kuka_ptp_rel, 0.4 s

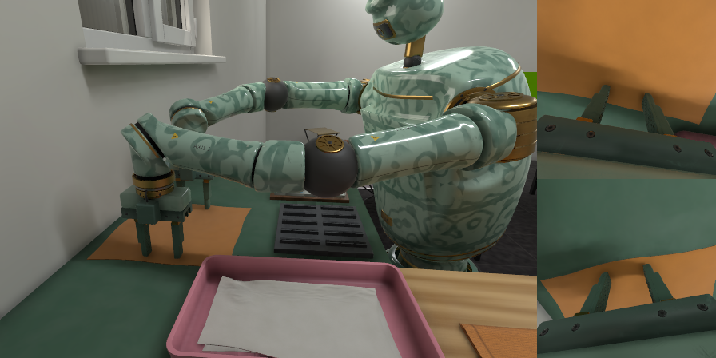R joints 113 0 -105 46 -106 98 -61, 668 -29 15, 0 0 -100, -97 24 0, 50. L joints 98 12 -66 42 106 -118 -38, 715 173 15, 1 0 -100, -97 24 -1, 50. Torso joints 150. Base. Camera 594 705 346, -14 -93 -35, -99 15 1

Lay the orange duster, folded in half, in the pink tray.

R: PTP_REL {A1 -0.42, A2 -0.12, A3 -0.06, A4 -0.26, A5 -0.04, A6 -0.35, A7 0.05}
L: PTP_REL {A1 -0.15, A2 -0.57, A3 0.00, A4 -1.19, A5 -0.70, A6 0.80, A7 -1.00}
